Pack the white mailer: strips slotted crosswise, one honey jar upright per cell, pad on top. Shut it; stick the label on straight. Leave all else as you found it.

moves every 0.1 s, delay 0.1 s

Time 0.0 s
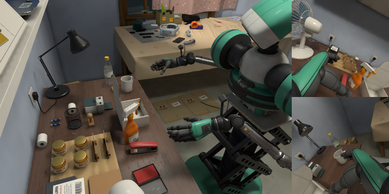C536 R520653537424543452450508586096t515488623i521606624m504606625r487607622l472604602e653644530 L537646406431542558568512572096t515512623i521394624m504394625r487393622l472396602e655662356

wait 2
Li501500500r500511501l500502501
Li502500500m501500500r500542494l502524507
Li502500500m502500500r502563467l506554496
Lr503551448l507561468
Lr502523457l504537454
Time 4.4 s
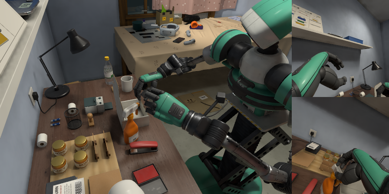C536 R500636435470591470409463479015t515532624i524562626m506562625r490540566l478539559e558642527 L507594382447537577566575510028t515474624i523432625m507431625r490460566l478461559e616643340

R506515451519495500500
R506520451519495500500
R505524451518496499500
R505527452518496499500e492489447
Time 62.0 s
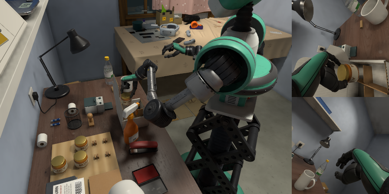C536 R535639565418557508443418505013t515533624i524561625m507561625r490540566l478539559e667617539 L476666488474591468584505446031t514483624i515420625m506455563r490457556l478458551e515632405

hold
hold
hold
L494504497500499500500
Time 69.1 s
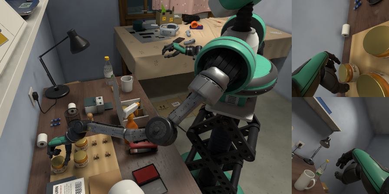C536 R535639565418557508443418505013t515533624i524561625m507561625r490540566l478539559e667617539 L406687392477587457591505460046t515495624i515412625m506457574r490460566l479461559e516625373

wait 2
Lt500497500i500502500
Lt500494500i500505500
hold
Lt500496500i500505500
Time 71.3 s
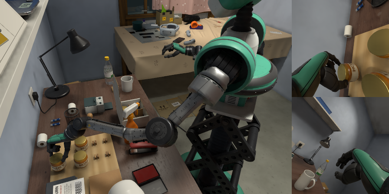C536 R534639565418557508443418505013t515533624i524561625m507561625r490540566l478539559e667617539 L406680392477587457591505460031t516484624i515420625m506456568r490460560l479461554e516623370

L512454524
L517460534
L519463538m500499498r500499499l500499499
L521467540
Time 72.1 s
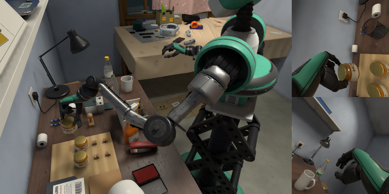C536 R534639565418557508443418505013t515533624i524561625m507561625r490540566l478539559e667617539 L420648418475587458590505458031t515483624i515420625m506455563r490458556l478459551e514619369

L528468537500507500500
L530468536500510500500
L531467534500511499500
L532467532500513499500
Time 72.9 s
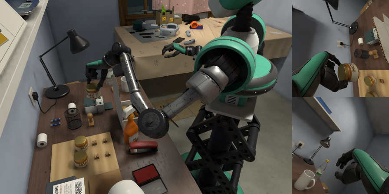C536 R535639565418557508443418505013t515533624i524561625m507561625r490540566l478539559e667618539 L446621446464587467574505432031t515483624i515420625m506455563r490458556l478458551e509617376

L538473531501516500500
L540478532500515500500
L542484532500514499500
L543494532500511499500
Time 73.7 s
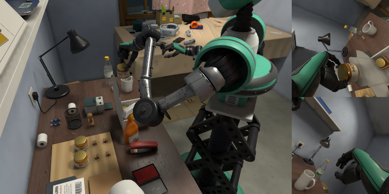C536 R535639565418557508443418505013t515533624i524561625m507561625r490540566l478539559e667618539 L479613472455587481547505412031t515483624i515420625m506455563r490458556l478458551e506619391

L511551505500486499500
L504554499500484500500
L500554496500483501500
L497553495500484500500
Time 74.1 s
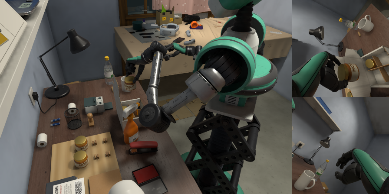C536 R535639565418557508443418505013t515533624i524561625m507561625r490540566l478539559e667618539 L484634475460587473562504422031t515483624i515420625m506455563r490458556l478458551e512628392

L496553494500484500500
L494551493500486500500e513510496
L493546493500490501500e510507495
L493535494500495501500
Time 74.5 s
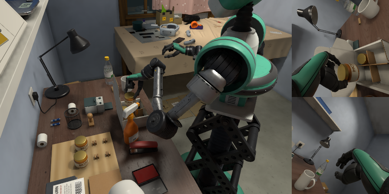C536 R535639565418557508443418505013t515533624i524561625m507561625r490540566l478539559e667617539 L483657472468588464579504439031t515483624i515420625m506455563r490458556l478458551e519634391

L494524495
L496511497
hold
hold
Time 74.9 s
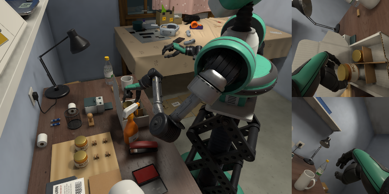C536 R535639565418557508443418505013t515533624i524561625m507561625r490540566l478539559e667617539 L480668470469587463581505442031t515483624i515420625m506455563r490458556l478458551e521635389

hold
hold
L497506497
L494515495
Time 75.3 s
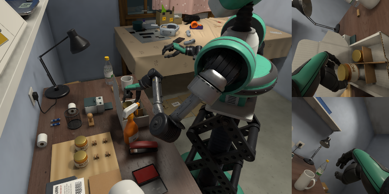C536 R535639565418557508443418505013t515533624i524561625m507561625r490540566l478539559e667617539 L480668470469587463581505442031t515483624i515420625m506455563r490458556l478458551e521635388

L496525495
L499532498
L501534500
L501531501
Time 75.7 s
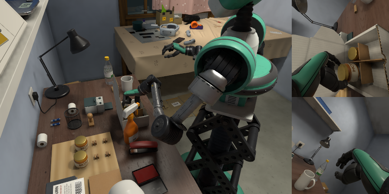C536 R535639565418557508443418505013t515533624i524561625m507561625r490540566l478539559e667617539 L479678468469587463581504442031t515483624i515420625m506455563r490458556l478458551e523636387

L501523500
L500514500
L500506500
hold
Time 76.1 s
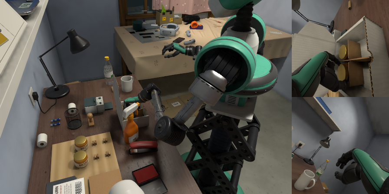C536 R535639565418557508443418505013t515533624i524561625m507561625r490540566l478539559e667617539 L479689468469587463581505442031t515483624i515420625m506455563r490458556l478458551e525638387

L501500500
hold
Lt502476495r500499500
hold
Lt501488498i501512499
Lt499500500i500501500r500501500
Lt500501500i500499500
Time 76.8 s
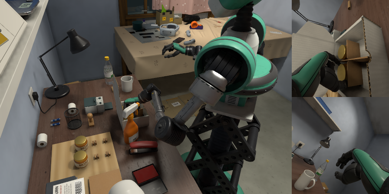C536 R535639565418557508443418505013t515533624i524561625m507561625r490540566l478539559e667617539 L479689468469587463581505442031t514483624i515419626m506455563r490457556l478458551e526639387

Lt500502500i500499500
Li500499500
Lt500501500i500499500
L500495500
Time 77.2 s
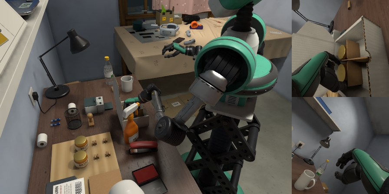C536 R535639565418557508443418505013t515533624i524561625m507561625r490540566l478539559e667617539 L479689468469587463581505442035t514486624i515417626m506455563r490458556l478458551e526639387

L500486500e494496499
L501473501t500501500m500500501l500500501
L506461504t500502500i500502500m500501505r500502503l500501501
L509452506502500499500t501502500m500502507r500501506l501502505
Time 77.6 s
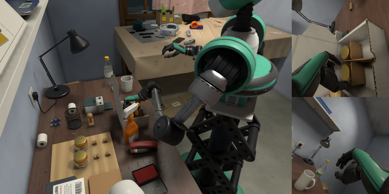C536 R535639565418557508443418505013t515533624i524561625m507561625r490540566l478539559e667618539 L479684468468587463581505442036t514486624i515416626m506455563r490458556l478458551e524637387

L511449508505502496500t501501500m500501507r500501505l501503505
L510446508508505494500m500500506l501501505e490491499
L509445508510507493500r500500502l501501504e489490497
L507445507512508492500r500500502l500500503e490490496
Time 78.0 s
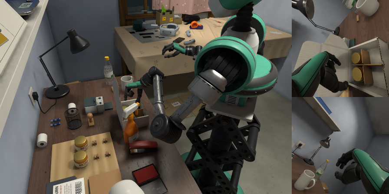C536 R535639565418557508443418505013t515533624i524561625m507561625r490540566l478539559e667617539 L483663472471591470579505439035t515488624i515418626m506457572r490460562l478461556e521635387

L504445504512508492500m500500501r500500502l500500502
L498446499512508492500r500500502
L490447493510507493500r500500502
L480451486508505495500r500500502
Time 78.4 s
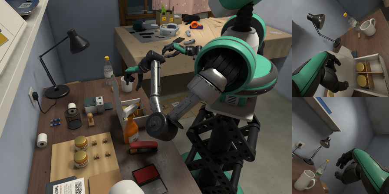C536 R535639565418557508443418505013t515533624i524561625m507561625r490540566l478539559e667617539 L485640474479597490572508432036t515488624i515418626m506457574r490460564l478461559e517631385

L472459478505503496500
L466470472504501496500
L462482467505497496500
L460497465506493496500
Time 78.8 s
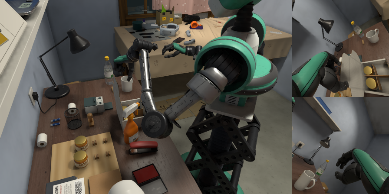C536 R535639565418557508443418505013t515533624i524561625m507561625r490540566l478539559e667617539 L475622466486599499569510429036t515488624i515418626m506457574r490460566l478461559e513625381

L460511465507491495500
L462522466507489494500
L465529467507488494500
L467533469507487495500
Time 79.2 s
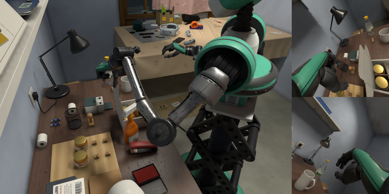C536 R535639565418557508443418505013t515533624i524561625m507561625r490540566l478539559e667617539 L458625452493599508578510439036t515488624i515418626m506457574r490460566l478461559e517624371

L468535470507488495500
L469537471506488494500
L469537471505489494500
L469537472503489494500
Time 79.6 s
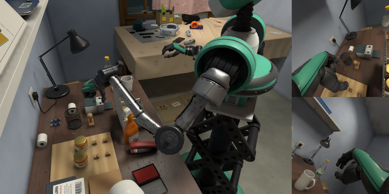C536 R535639565418557508443418505013t515533624i524561625m507561625r490540566l478539559e667617539 L444640439500598517589508454036t515488624i515418626m506457574r490460566l478461559e523628367

L469537473502490495500
L470538475501491495500
L471539475500491495500
L474540478500492495500
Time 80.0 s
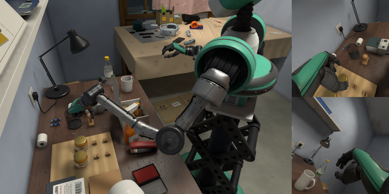C536 R535639565418557508443418505013t515533624i524561625m507561625r490540566l478539559e667617539 L431656428506597522595501468036t515488624i515418626m506457574r490460566l478461559e523629369

L478542483500494496500
L486538489500496497500
L494530496
L499518501499499501500
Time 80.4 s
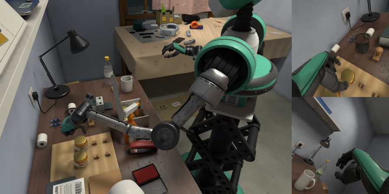C536 R535639565418557508443418505013t515533624i524561625m507561625r490540566l478539559e667617539 L422673420511597523597494477036t515488624i515418626m506457574r490460566l478461559e520629374

L501507502
hold
hold
L500500500
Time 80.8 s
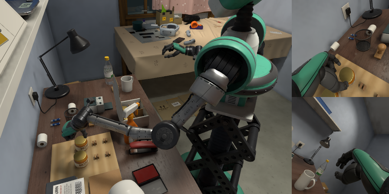C536 R535639565418557508443418505013t515533624i524561625m507561625r490540566l478539559e667617539 L422678420510597523597495478036t515488624i515418626m506457574r490460566l478461559e520630376

L500503501t500506500i500494500
L501508502t500507500
L502512502
L502515501
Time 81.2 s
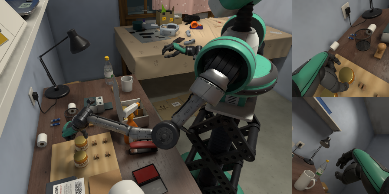C536 R535639565418557508443418505013t515533624i524561625m507561625r490540566l478539559e667617539 L422679420510597523597495478042t515492625i515414626m506457574r490460566l478461559e521631376

L501515500
L500514500
L500509500
L500504500
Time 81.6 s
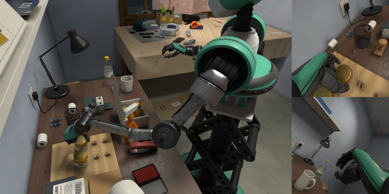C536 R535639565418557508443418505013t515533624i524561625m507561625r490540566l478539559e667617539 L422686421510597523597495478045t515495624i515412626m506457574r490460566l478461559e521632378

hold
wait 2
Lt500495500i500504500
hold
Lt500495500i500504500
